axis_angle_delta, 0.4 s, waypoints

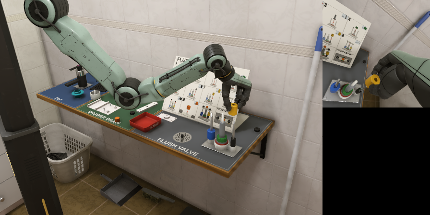R 624 -361 221, -1 0 -100, 100 -3 -1, 25, tips 20 32 149, 31 78 150, 8 76 150, -14 52 68. Base. Camera -185 -1135 802, 46 75 -47, 84 -55 -6

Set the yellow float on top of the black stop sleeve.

position: 0.3 -0.7 -1.1; rotation: -0.48 -0.79 -0.38 0.7; gripper: 1.1; thumb: 0.1 1.1 -0.2; index: -0.1 -0.4 -0.1; middle: 0.0 -0.7 -0.2; ring: 0.0 -0.1 0.0
base: 0.0 0.0 0.0
